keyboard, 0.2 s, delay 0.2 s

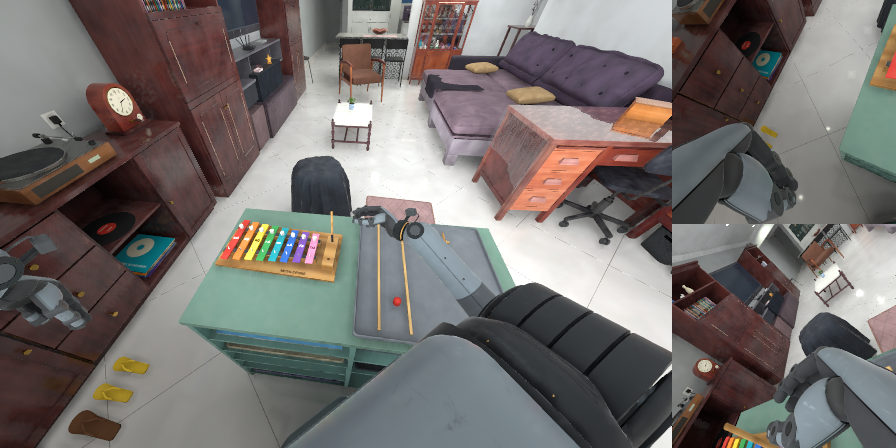R 70 517 531, -99 15 8, 11 20 97, 20, tips 17 29 124, 25 65 125, 6 65 125, -13 40 67. L -507 448 172, 36 89 -27, 72 -45 -53, 0, tips 15 -39 123, 24 -49 125, 6 -49 124, -13 -42 61. Base. Head -32 46. Camera 681, 0 72 69, 100 0 0

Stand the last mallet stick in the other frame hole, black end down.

R> d44 f11 s2 k8 e8 l8 x1
